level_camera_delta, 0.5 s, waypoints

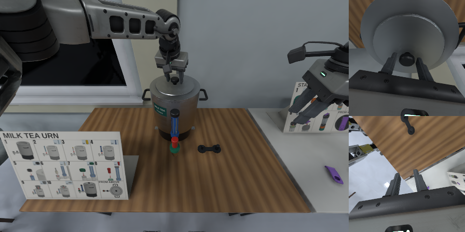R 331 216 224, 0 100 0, 35 0 94, 34. L 2 247 474, 12 94 32, -94 0 34, 50. Base. Head 0 45. Camera 586, 0 71 71, 100 0 0

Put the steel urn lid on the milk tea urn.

R500500500 L493466496500500500500 E499499
